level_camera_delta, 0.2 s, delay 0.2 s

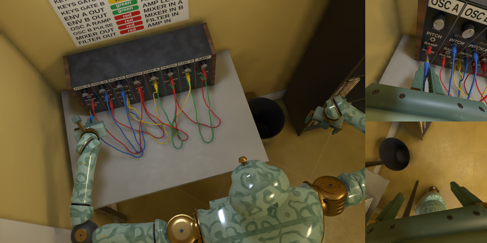R 522 1425 516, 1 100 0, 88 -1 -47, 110. L -435 1249 494, -21 64 73, 96 0 28, 12. Base. Camera 2227, -5 93 36, 100 6 0

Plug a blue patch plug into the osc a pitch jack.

R500500500 L492503535500505500489 B500500500
